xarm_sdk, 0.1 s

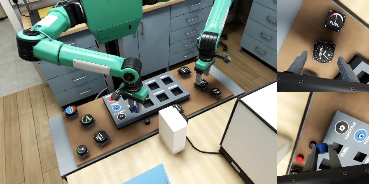R 655 -141 114, 1 -1 -100, -85 -53 0, 25. L 615 242 79, 0 0 -100, 38 -92 0, 72. Base. Camera 1215 -342 810, -65 26 -71, 44 90 -7
right.set_servo_cartesian([654.9, -140.6, 113.5, -179.9, -0.9, -57.8])
right.set_gripper_position(191)
left.set_servo_cartesian([614.6, 241.9, 78.8, 180.0, 0.0, 22.5])
left.set_gripper_position(556)
base.move(0.0, 0.0, 0.0)

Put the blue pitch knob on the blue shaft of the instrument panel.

right.set_servo_cartesian([628.6, -135.4, 112.4, -179.8, -11.8, -48.3])
right.set_gripper_position(4)
left.set_servo_cartesian([614.7, 241.9, 79.0, 180.0, -0.1, 22.5])
base.move(0.1, -0.2, 0.0)
